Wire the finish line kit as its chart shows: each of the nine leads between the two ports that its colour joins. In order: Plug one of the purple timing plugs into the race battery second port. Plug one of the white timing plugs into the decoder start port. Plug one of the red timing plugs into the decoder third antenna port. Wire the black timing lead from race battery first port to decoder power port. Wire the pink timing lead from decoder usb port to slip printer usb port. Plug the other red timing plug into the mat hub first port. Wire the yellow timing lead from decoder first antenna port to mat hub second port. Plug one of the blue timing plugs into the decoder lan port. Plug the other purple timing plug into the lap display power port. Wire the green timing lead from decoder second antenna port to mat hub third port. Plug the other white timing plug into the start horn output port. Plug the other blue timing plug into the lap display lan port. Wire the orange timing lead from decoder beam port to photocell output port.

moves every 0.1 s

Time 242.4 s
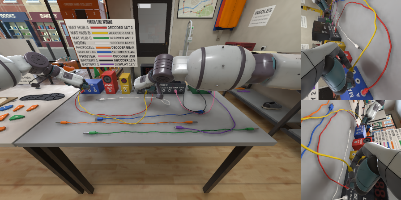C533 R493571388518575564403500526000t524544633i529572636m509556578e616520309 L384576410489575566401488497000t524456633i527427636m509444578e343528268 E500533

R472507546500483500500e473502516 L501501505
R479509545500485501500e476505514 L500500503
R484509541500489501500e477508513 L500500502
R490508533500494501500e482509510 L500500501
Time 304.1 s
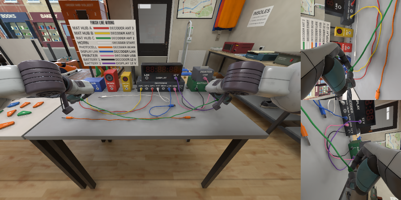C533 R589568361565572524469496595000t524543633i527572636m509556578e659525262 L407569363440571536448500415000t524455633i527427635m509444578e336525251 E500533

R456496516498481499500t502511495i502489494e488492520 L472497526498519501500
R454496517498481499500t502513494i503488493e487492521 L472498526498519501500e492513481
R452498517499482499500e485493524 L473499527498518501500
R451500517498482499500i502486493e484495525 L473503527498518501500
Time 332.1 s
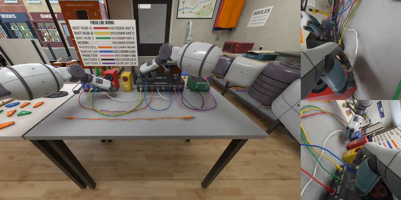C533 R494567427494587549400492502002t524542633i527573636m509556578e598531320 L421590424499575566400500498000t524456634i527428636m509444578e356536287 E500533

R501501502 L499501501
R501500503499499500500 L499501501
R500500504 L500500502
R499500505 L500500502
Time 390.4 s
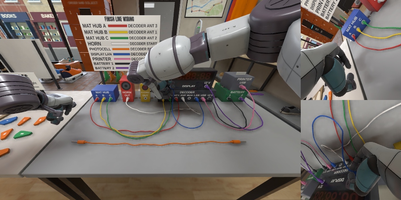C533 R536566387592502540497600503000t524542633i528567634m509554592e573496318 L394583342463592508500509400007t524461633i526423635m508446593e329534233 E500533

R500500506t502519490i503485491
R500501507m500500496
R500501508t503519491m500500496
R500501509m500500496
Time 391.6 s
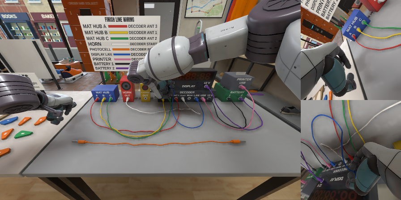C533 R535566389591501541497600503000t525543634i529565633m509555579e572496319 L394583342463592508500509400007t524461633i526423635m508446593e329535234 E500533

R500501503
hold
hold
R500501502t502518491i502488493m500500501
R500501501t500510495i500496498m500499506
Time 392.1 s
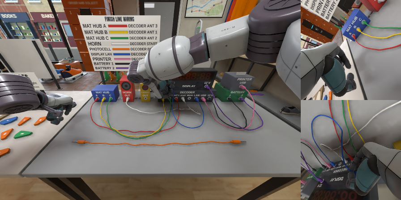C533 R536566388591501540497600504000t524543634i528565633m509556579e573496319 L394583342463592508500509400007t524461633i526423635m508446593e329534233 E500533

R499500501t500502499i499506501m500500507
R498500500t500498500i499509502m500498510
R494500499i499509502m499499509
R489500499t500499500
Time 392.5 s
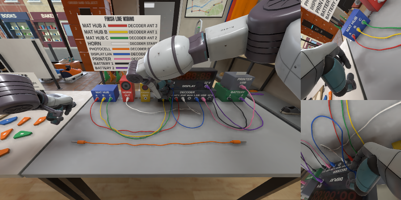C533 R534566388592502540496600503002t524542634i527575635m508554591e572496319 L394583342463592508500509400007t524461633i526423635m508446593e329534233 E500533

R483500499501499500500t500497500i499505501
R479500499502498500500i499503500e484499502
R478500499504496501500i500501500e487496500
R478500497505494501500e490495499
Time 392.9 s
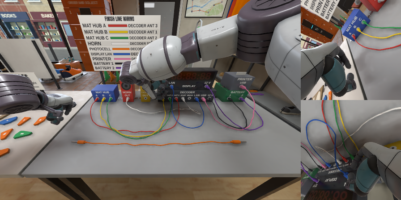C533 R525566388590501544496600507006t524540633i526578636m508554593e566496319 L394583342463592508500509400007t524461633i526423635m508446593e329534233 E500533

R478500495506492501500e492495499
R480500494506492501500e495496499
R487500496504495501500e497497499
hold
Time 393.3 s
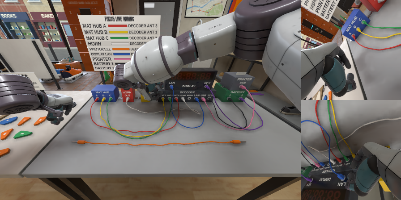C533 R518566386586498552494599514006t524540633i527578636m508554593e564494319 L394583342463592508500509400007t524461633i526423635m508446593e329534233 E500533

hold
hold
B499500500
B490500500
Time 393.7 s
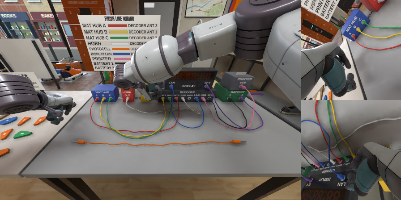C533 R518566386586499552493599513006t524540633i527578636m508554593e564494319 L394583342463592508500509400007t524461633i526423635m508446593e329534233 E500533

B475500500
B460500500
B450500500
B449500500
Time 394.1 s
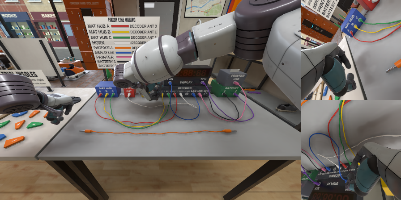C533 R518566386586499551494599514006t524540633i527578636m508554593e564494322 L394583342463592508500509400007t524461633i526423635m508446593e329534236 E500533

B456500499
B470500499
B487500500
hold
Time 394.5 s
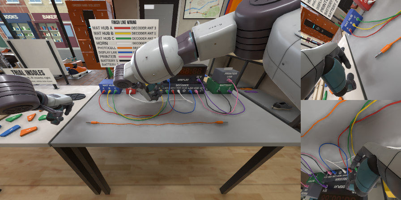C533 R518566387586498552493599514006t524540633i527578636m508554593e564494320 L394583342463592509500509400007t524461633i526423635m508446593e329535234 E500533

hold
hold
hold
hold
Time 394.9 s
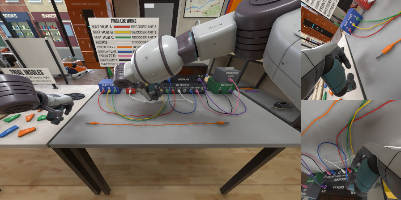C533 R518566386586499552494599513006t524540633i527578636m508554593e564494319 L394583342463592508500509400007t524461633i526423635m508446593e329534233 E500533

hold
hold
hold
hold
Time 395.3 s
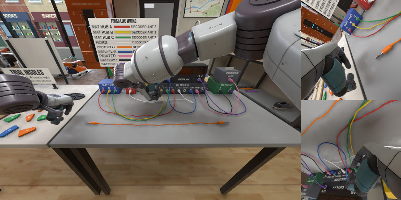C533 R518566386586499552493599513006t524540633i527578636m508554593e564494319 L394583342463592508500509400007t524461633i526423635m508446593e329534233 E500533

hold
R501493492501501501500 L501498500
R503486485502502502500 L502497500
R504482480505505506500 L503495500
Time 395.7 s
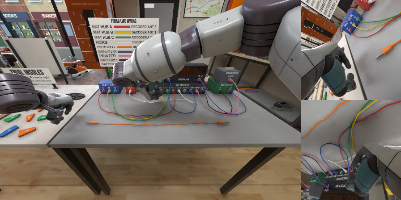C533 R519563382587499550492598516006t524540633i527578636m508554593e566492318 L395582342463592508500509400007t524461633i526423635m508446593e330534233 E500533

R506481480507509510500 L503495499
R508482481509511512500 L503494500
R509484482509511512500e521489491 L503494500
R511486482509511512500e521489490 L504494501
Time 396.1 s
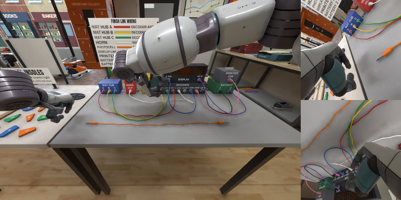C533 R522556373592509537478593530006t524540633i527578636m508554593e574488314 L396580342463592508500509400007t524461633i526423635m508446593e330533234 E500533

R512486482509512512500 L505494500
R514488483509512512500 L506493500
R515488484509511512500 L507492500
R517490485509511512500 L508492500
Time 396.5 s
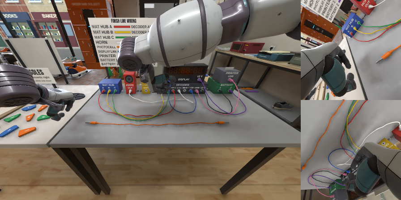C533 R528551365594522524469583547006t524540633i527578636m508554593e585485310 L399577342463593508500509400007t524461633i526423635m508446593e330532236 E500533

R519491485509511512500 L508492500
R521493486509511512500 L509493501
R522494486509511512500e532498485 L511494501
R524495487509511512500e534499483 L512495500
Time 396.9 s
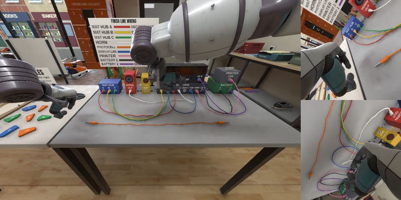C533 R537549359592536514464569563006t524540633i527578636m508554593e599484304 L403574342463592508500509400007t524461633i526423635m508446593e331530240 E500533

R525496487510511512500e536502482 L513496500
R527498487509511512500e538506481 L513497500
R529499488509511512500e539507479 L514498501
R530501489509511512500e539509478 L514500501
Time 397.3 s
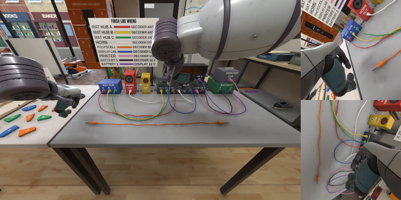C533 R549549353586551506464552577006t524540633i527578636m508554593e615486296 L409573343463592508500509400007t524461633i526423635m508446593e333528245 E500533

R529502490509511512500e539511477 L514502500
R529504490509511512500e538514476 L513504500
R530506491509511512500e540524477 L511505500
R530509491509511512500e540534479 L511506501
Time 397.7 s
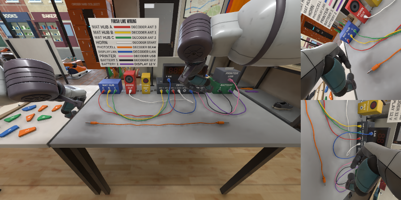C533 R561551349576565501469535589006t524540633i527578636m508554593e631493286 L414574343463592508500509400007t524461633i526423635m508446593e335527251 E500533

R531511492509511512500 L510507501
R531513492509510511500 L509508500
R530515492509510511500 L507507500
R529517493509511512500 L506507500
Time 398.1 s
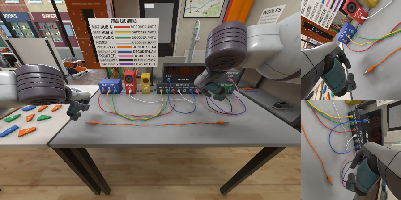C533 R573558346563578500479517596006t524540633i527577636m508554593e647506275 L417577343463592508500509400007t524461633i526423635m508446593e337526254 E500533

R529519494509511512500 L505507500
R530521495510511512500e528535467 L504507500
R530523495510510512500e527537464 L504507500
R530526495509510512500e525532461 L504506500
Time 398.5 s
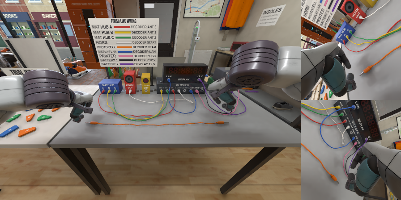C533 R585567344548588503493501600006t524539633i527577636m508554593e659520260 L419580343463592508500509400007t524461633i526423635m508446593e337527256 E500533

R530527496509510511500 L503505500
R528528497507508509500 L502505500e502498503
R525527498505506507500 L502505500
R520523499 L501504500
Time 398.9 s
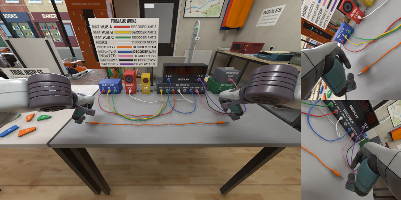C533 R596579343538593506504492600006t524539633i527577636m508554593e666530245 L420582343463592508500509400007t524461633i526423635m508446593e338526258 E500533

R514517499501501501500 L501503500
R507509500
L500501500
hold
hold
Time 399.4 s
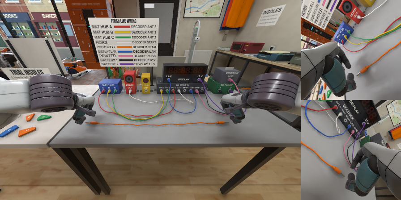C533 R598582343537593506505492600006t524539633i527577636m508554593e668532241 L420583343463592508500509400007t524461633i526423635m508446593e338527258 E500533

R495506501500500494500 L504506502500500506500
R492513503500501487500 L509512503500499512500
R490518505500501484500e486493539 L511517505500499515500
R491519505499501484500 L510518504500499516500
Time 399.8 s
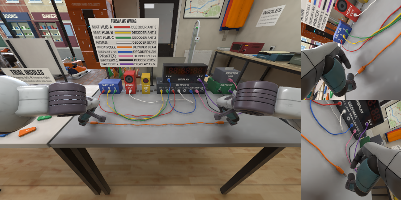C533 R596586343550586506504491599006t524539633i527577636m508554593e665531251 L423587344451587508499509400007t524461633i526423635m508446593e344525268 E500533

R492518502500501484500 L508518502500499517500
R494519500500501485500 L506520500500499515500e525498537
R496519500500500490500 L504519501500500510500e518501524
R498517501499500495500e494503513 L502516501
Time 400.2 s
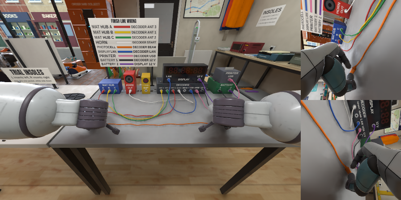C533 R594593344566575505504490599006t524539633i527577636m508554593e659531264 L424594344434575507499509400007t524461633i526423635m508446593e353525282 E500533

R499510500e497501506 L501510500500500501500
Re499498502
R500504500500500500500
Rt501501501i500498500 Lt501499501i500501500
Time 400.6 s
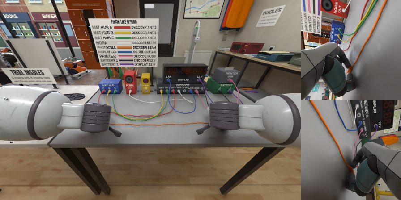C533 R594596345567574505504490599006t523540633i526578636m508554593e658532266 L425597345434574508499509400006t523460632i526422635m508446593e354526284 E500533

R501503500t501505501i500495500 Lt501496501i500504500
hold
Rt501504500i501494500 Li500505501
Rt501503500i501494500 Lt501497500i501505500
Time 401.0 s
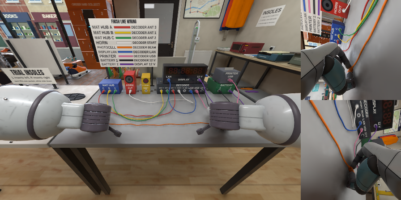C533 R594595345567574505504490599000t523544633i526575636m508554593e658532266 L425597345434574508499509400001t523457633i526425635m508446593e354526284 E500533

Rt501500499i500497499 Li501505500
Rt501505496i501493496m500500497 Lt501502500i500501499
Rt502510494i502489493m501499496 Lt501497498i501506497m500500499
Rt502511494i502488493m501500496 Lt502492496i502510495m501501496
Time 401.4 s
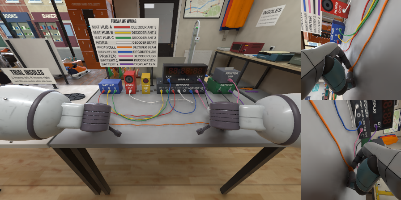C533 R594596345567574505504490599000t524545632i527574635m508554590e658532266 L425596345434574508499509400000t524456633i527426635m508446592e354526284 E500533

Rt502512495i503487494m500500496 Lt502488494i502513494
Rm500500496 Lm500500496
Rm500500496 Lm500500496
Ri502486493m500500496 Lt502488494i502513494m500500496
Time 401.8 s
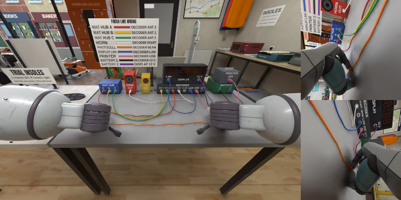C533 R594595345567574505504490599000t524545633i528574635m509554585e658532266 L425597345434574508499509400000t524455632i527427635m509446587e354526284 E500533

Lm500500496
Rm500500496 Lm500500496
R499503500 L499501500
R499496500 L500494500m500500497
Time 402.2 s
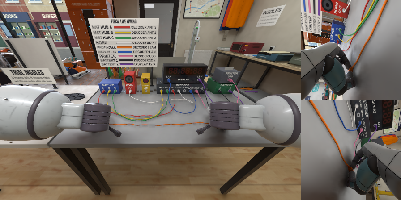C533 R594595345567574505504490599000t524545633i528574635m509554581e658532266 L425596345434574508499509400000t524456633i527427635m509446582e354526284 E500533

R498487501t502512494m500501498 L501485500
R496476502500499500500t501511495i501488494 L503475502500501500500t502489495i502512494m500499498
R494470503500497500500t501507497i500492496m500502498e500487499 L505470503500503500500t501493497i501508496m500499498
R495473504499491499500t501505498i500494497m500501499 L507471505500508501500t501495497i501506497m500498498
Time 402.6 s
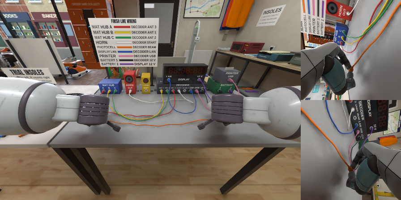C533 R593587345567574506502491600000t524545633i527573636m509555578e658529265 L426588345434574509497509400000t524456633i527427635m509445579e353522282 E500533

R495478506498486498500 L508477506499513501500
R496483507498483498500t500506497i501493497 L510481507499516501500t501494497
R495484509498482499500t501507496i502492496 L511482509499517500500t501492497i501508497
R494485511498482499500t501509495i502490495m500500501 L514484512499518500500t502491496i502509496e493493487
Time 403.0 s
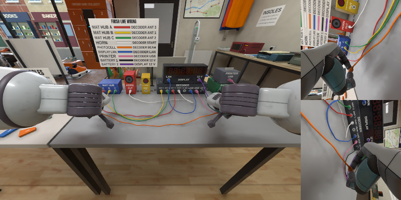C533 R591579349566572519479494598000t524545633i527573636m509556578e661527259 L430579349436574522476507403000t524456633i527427635m509444578e350519277 E500533

R493486514498482499500t501510495i502489495e506497485 L516486515499518500500t502490495i502510495
R492487517498482499500t501512494i502488494e505497488 L520488519499517500500t502488494i502511493
R491488520498482499500t501513493i502487493e504498491 L522489522499517500500t502487494i502512493
R490491521498482499500e503499494 L525491525500517500500
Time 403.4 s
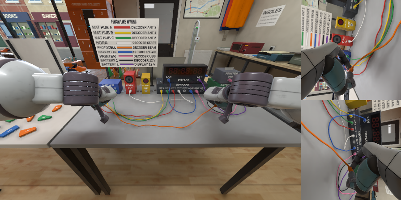C533 R587573356562571533454498589000t524545633i527573636m509556579e663526255 L439573357442573536452505412000t524456633i527428636m509444578e350516276 E500533

R489492523498482499500e501496497 L527493526500518500500
R488493524498482499500t502513493 L529494526499518500500
R487495524498482499500 L531496526499517500500
R487496525498481499500 L534496527500517499500e512494514
